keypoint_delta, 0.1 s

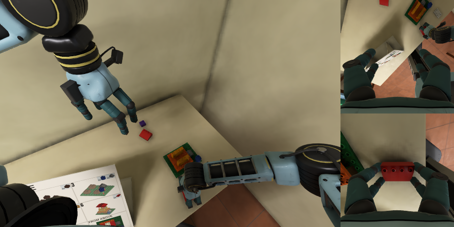R 78 682 144, 0 100 0, 30 0 -95, 58, tips 19 -36 131, 19 38 131, -19 38 131, -19 -37 131. L -143 254 214, 0 100 0, 92 0 -40, 89, tips 19 53 131, 19 -52 131, -19 -52 131, -19 52 131. Base. Head 14 49. Camera 708, 0 75 66, 100 0 0

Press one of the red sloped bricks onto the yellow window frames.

R501474502486501477513501523t500513498i500479496m500479496r500521496 L500500500t500500500i500499500m500499500r500501500 B500500500
